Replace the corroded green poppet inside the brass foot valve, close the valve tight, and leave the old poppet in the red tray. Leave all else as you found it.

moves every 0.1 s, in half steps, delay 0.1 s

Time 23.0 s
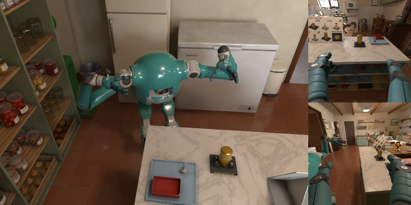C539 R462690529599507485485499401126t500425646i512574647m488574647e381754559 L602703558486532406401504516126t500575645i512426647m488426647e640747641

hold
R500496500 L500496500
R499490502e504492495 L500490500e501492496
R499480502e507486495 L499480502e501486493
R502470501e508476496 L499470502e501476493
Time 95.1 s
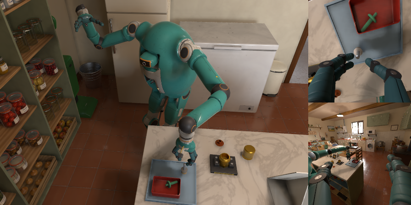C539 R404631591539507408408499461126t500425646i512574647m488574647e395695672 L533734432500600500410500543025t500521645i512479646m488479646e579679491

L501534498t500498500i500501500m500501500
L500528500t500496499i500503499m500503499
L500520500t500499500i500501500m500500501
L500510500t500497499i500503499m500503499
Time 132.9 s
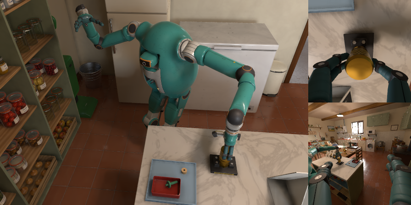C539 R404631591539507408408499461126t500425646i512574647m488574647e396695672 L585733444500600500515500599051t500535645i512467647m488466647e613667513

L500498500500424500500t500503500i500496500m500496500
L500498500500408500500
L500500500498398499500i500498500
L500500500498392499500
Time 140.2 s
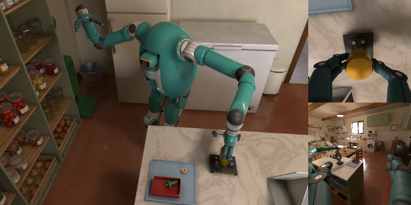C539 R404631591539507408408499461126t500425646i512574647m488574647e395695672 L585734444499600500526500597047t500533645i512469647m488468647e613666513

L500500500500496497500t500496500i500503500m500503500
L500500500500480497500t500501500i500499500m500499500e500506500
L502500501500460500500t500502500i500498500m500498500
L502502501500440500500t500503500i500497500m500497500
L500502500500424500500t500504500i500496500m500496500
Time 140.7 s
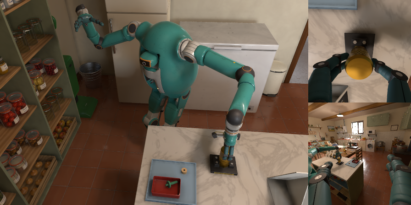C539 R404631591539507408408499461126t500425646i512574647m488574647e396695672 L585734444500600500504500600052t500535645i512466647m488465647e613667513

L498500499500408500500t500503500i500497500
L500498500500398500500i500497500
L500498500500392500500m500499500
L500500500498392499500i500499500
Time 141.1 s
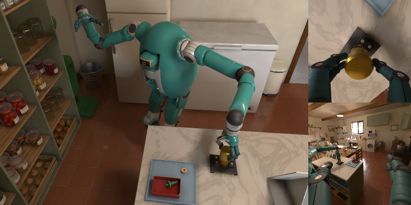C539 R404631591539507408408499461126t500425646i512574647m488574647e396695672 L585734444500600500437500578058t500538645i512463647m488462647e613667513

L498500499498392499500
L498500499500392500500e498508499
L500500500500390500500
L500502500498390499500
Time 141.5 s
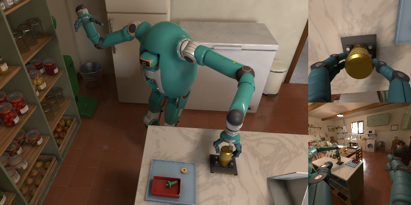C539 R404631591539507408408499461126t500425646i512574647m488574647e395696672 L585734444500600500400500506059t500538645i512462647m488462647e613668513

L500500500498392499500
L500500500500392500500
L500500500500392500500
L500500500500392500500e500508500
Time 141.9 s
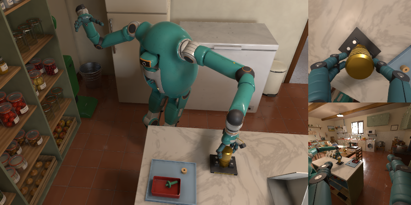C539 R404631591539507408408499461126t500425646i512574647m488574647e395695672 L585734444500600500428500430059t500538645i512462647m488462647e613668513

L500500500500390500500
L500500500500390500500
L500500500500392500500
L500502500501392498500
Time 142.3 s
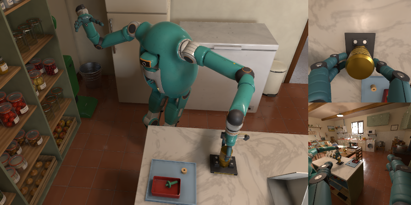C539 R404631591539507408408499461126t500425646i512574647m488574647e395695672 L585734444499600500504500400059t500538645i512462647m488462647e613669513

L500500500501390498500e500508503
L500500500498390499500
L500500500498392499500
L500500500500392500500
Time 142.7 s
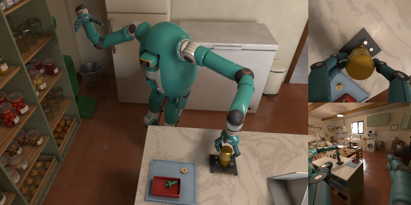C539 R404631591539507408408499461126t500425646i512574647m488574647e395695672 L585734444500600499576500435059t500538645i512462647m488462647e613670513

L500500500500390500500
L500500500500392500500
L500500500500392500500
L500500500500394500500e498508499
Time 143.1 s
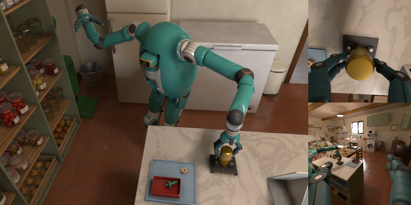C539 R404631591539507408408499461126t500425646i512574647m488574647e395695672 L585734444500600500599500513059t500538645i512462647m488462647e613670514

L500500500500410500500
L500500500500428500500
L502500501500450500500
L500500500500468500500
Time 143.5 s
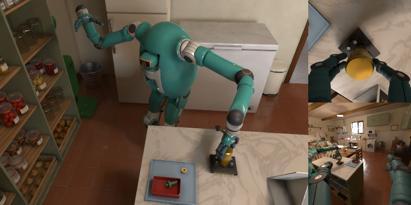C539 R404631591539507408408499461126t500425646i512574647m488574647e395695672 L585734444500600500572500569059t500538645i512462647m488462647e613671514

L500500500500484500500
L500500500
hold
hold
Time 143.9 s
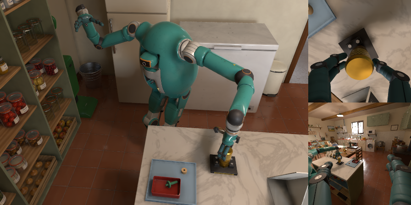C539 R404631591539507408408499461126t500425646i512574647m488574647e395695672 L585734444500600500565501576058t500538645i512462647m488462647e613671514

Lt500495500i500505500m500505500
hold
L500500500500502500500t500495500i500505500m500505500
L500500500500506500500t500499500i500501500m500501500
L500500500500520500500t500491498i500506498m500506498
L500500500500538500500t500481495i500514497m500514497
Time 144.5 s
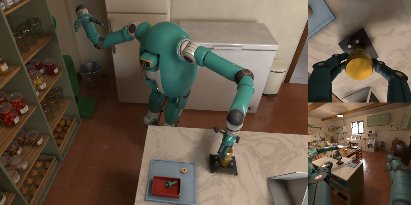C539 R404631591539507408408499461126t500425646i512574647m488574647e395695672 L585734444500600500568501574051t500535646i512467647m488466647e613671514

L500500500500558500500t500472491i500521494m500521494
L498500499500576500500t500475492i500519495m500519495
L498500499500592500500m500520495e498502499
L498500499500604500500t500477493i500517496m500518496
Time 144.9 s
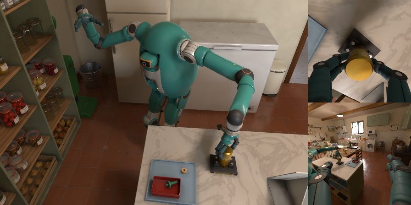C539 R404631591539507408408499461126t500425646i512574647m488574647e395695672 L585734444500600500594500533047t500532645i512469646m488468646e613671514

L498500499502608501500t500478494i500516497m500517497
L497500500502608501500t500479495i500515497m500516497
L497500500500610500500t500480495i500514497m500515497
L497500500500610500500t500481495m500514497
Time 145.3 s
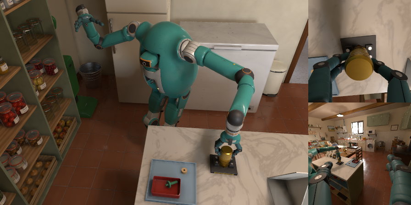C539 R404631591539507408408499461126t500425646i512574647m488574647e396695672 L585734444500600500588500453047t500533645i512469646m488468646e613669513

L497500500502608501500t500481495i500512497m500513497
L497500500502608501500t500482495
L497500503502610501500e502504501
L497500503502610501500t500482496i500512498
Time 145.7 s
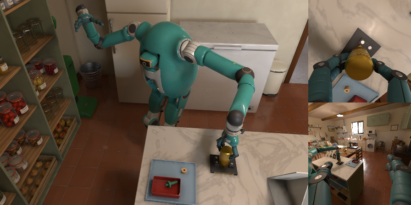C539 R404631591539507408408499461126t500425646i512574647m488574647e395695672 L585734444500600500525500403047t500533645i512469646m488468646e613669513

L497500503502610501500
L497500503502610501500
L497500503502610501500
L499500504502608501500
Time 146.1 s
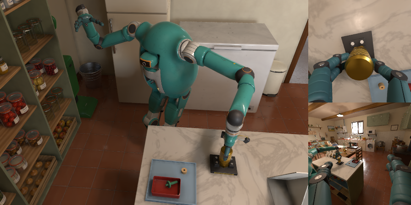C539 R404631591539507408408499461126t500425646i512574647m488574647e395695672 L585734443500600499445499417047t500533645i512469647m488468646e613668513

L499500504500608500500
L499500504500608500500
L499500504503610500500
L499500504503610500500t500483496m500512498
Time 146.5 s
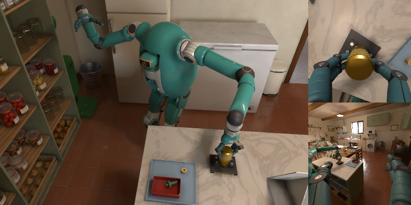C539 R404631591539507408408499461126t500425646i512574647m488574647e395695672 L585734443500600499401499484047t500533645i512469647m488468646e613667513

L502500504501608498500e502504501
L502500504500608500500i500511498
L502502504502608501500t500484496
L503502503501608498500
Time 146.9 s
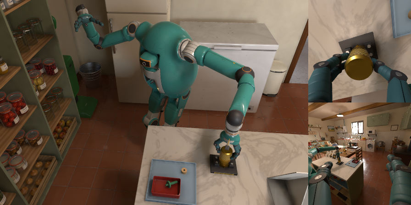C539 R404631591539507408408499461126t500425646i512574647m488574647e396695672 L584734444499600499422500562048t500533645i512469647m488468647e613667513

L503500503501610498500
L503500503500606500500
L502502501502590501500
L502502501501572498500
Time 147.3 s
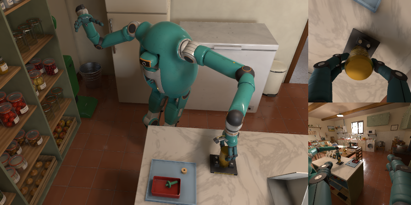C539 R404631591539507408408499461126t500425646i512574647m488574647e396695672 L584734444500600499490501600048t500533645i512469647m488468647e613667513

L503500500500550500500
L503500500500532500500
L503500500500516500500
hold
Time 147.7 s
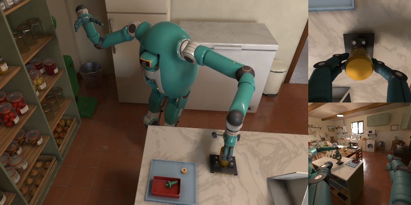C539 R404631591539507408408499461126t500425646i512574647m488574647e396695672 L585734444500600499525501597048t500533645i512469647m488468647e613666513

hold
Lt500488497i500508498m500508498
L501500498501496498500t500496500i500503500m500503500
L501500498501480498500t500501500i500499500m500499500
L502500501500460500500t500502500i500498500m500498500e500508500
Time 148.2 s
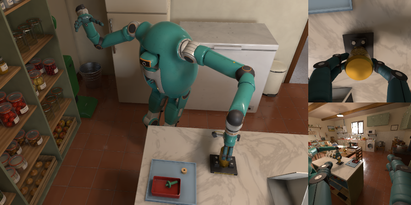C539 R404631591539507408408499461126t500425646i512574647m488574647e396695672 L585734444500600500523500597049t500534646i512468647m488467647e613666513

L502502501500440500500t500503500i500497500m500497500
L500500500500422500500t500504500i500496500m500496500
L500498500498406499500t500503500
L500500500498396499500i500497500
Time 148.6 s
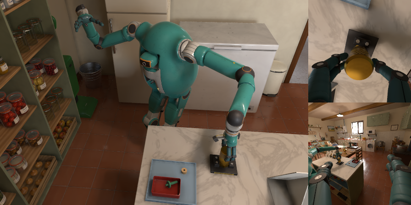C539 R404631591539507408408499461126t500425646i512574647m488574647e395695672 L585734444500600500472500596056t500537646i512464647m488464647e613667513

L500500500500392500500m500499500
L500500500500390500500
L500500500500390500500e500506500
L499500502500390500500
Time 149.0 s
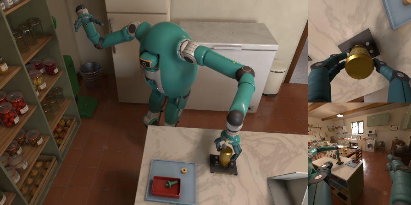C539 R404631591539507408408499461126t500425646i512574647m488574647e395695672 L585734444500600500410500545059t500538646i512462647m488462647e613667513

L499500502498390499500
L500500500498390499500
L501500498500392500500
L500500500500390500500e500508497
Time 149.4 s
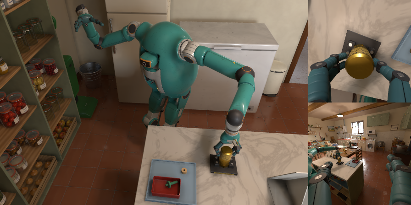C539 R404631591539507408408499461126t500425646i512574647m488574647e395695672 L585734444500600500407500463059t500538646i512462647m488462647e613667513

L500500500500390500500
L500500500500394500500
L500500500501408498500
L500500500501428498500
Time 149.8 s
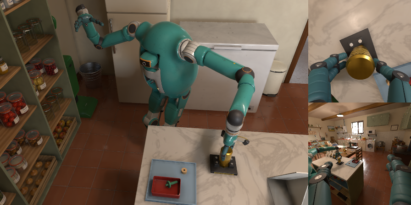C539 R404631591539507408408499461126t500425646i512574647m488574647e395695672 L585734444500600500462500407059t500538646i512462647m488462647e613668513

L500500500498450499500
L500500500498466499500
L500500500500484500500
hold
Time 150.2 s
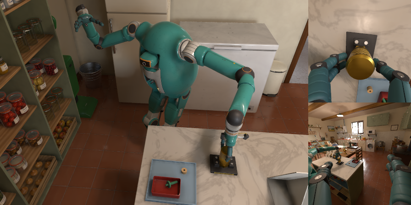C539 R404631591539507408408499461126t500425646i512574647m488574647e395695672 L585734444500600500497500400059t500538646i512462647m488462647e613668513

L500500500500500500500
hold
Lt500496500i500504500m500504500
Lt500488500i500512500m500512500
L500500500500502500500t500492499i500507499m500506499
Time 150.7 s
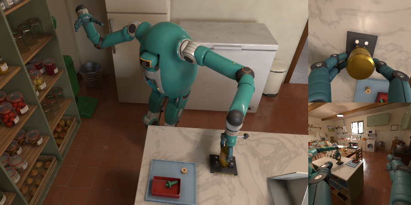C539 R404631591539507408408499461126t500425646i512574647m488574647e395695672 L585734444500600499497500400052t500535646i512466647m488466647e613668513

Lt500481495i500513497m500513497
L500502503500506500500t500470489i500520494m500521494
L500500503502520501500t500467487i500523493m500524493
L500500503502538501500t500464486i500526492m500527492
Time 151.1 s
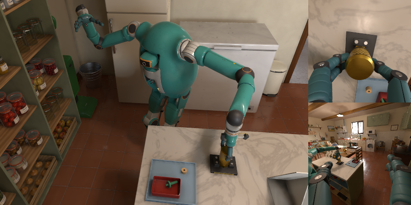C539 R404631591539507408408499461126t500425646i512574647m488574647e395695672 L585734444500600500490500401046t500533645i512470646m488469646e613668513

L500500503500560500500
L499500504500578500500t500465486
L500500503500594500500e500504500
L500500503500604500500
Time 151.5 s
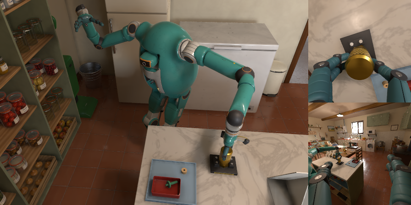C539 R404631591539507408408499461126t500425646i512574647m488574647e395695672 L585735444500600499438499421046t500532645i512470646m488469646e613668513

L500500503500610500500
L500500503502612501500
L500500503502612501500
L500500503500608500500
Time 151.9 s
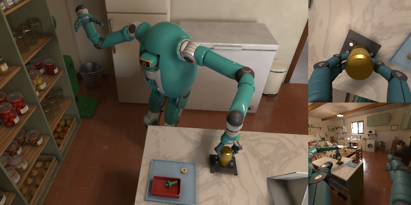C539 R404631591539507408408499461126t500425646i512574647m488574647e395695672 L585735444500600500400500493046t500532645i512470646m488469646e613668513

L500500503500598500500
L500500503500584500500
L500500503502570501500
L500500503502560501500
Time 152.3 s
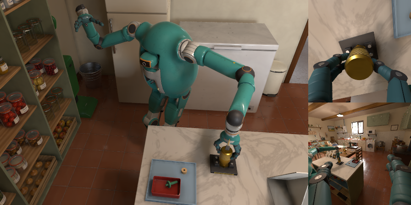C539 R404631591539507408408499461126t500425646i512574647m488574647e395695672 L585735444500600499416500554046t500532645i512470646m488469646e613667513

L500500503500552500500
L500500503500544500500
L500500503503530500500
L502500501500490500500
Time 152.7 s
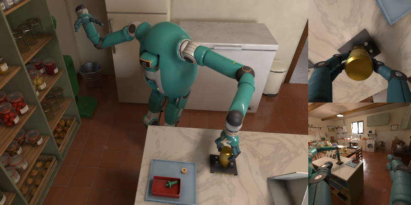C539 R404631591539507408408499461126t500425646i512574647m488574647e395695672 L584735444500600500434500575046t500532645i512470646m488469646e613667513

hold
hold
Lm500528491
hold
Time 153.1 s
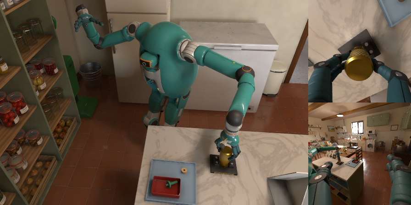C539 R404631591539507408408499461126t500425646i512574647m488574647e395695672 L584735443500600499429501570046t500532645i512470646m488468646e613667513

Lt500478494i500516496m500518496
Lt500496500i500503500m500503500
L503498503500502500500t500501500i500499500m500499500
Lt500502500i500498500m500498500
L502496501t500503500i500497500m500497500
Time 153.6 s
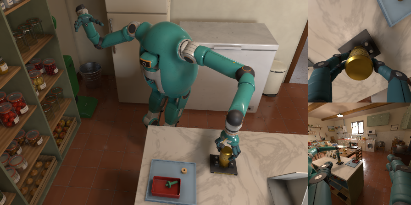C539 R404631591539507408408499461126t500425646i512574647m488574647e395695672 L584734444500600499430501571050t500535645i512468647m488466647e613667513

L502486501t500505500i500493500m500494500
L500470500500498500500t500515500i500483500m500487500
L498450499503498500500t500522500i500478500m500480500
L499436502501494498500t500519500i500481500m500481500
